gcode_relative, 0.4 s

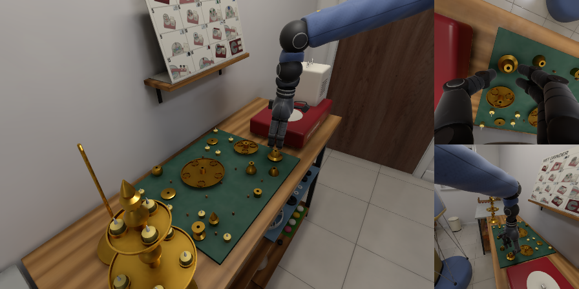R 653 -544 873, 3 3 -100, -18 98 3, 40, tips 0 -32 176, 15 30 178, -15 30 178. Base. Camera 421 185 1373, 47 -67 -57, -84 -55 -5

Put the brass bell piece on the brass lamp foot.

G91 G1 X0.5 Y-3.0 Z-13.7 A0.0 B0.0 C0.0 S40.2
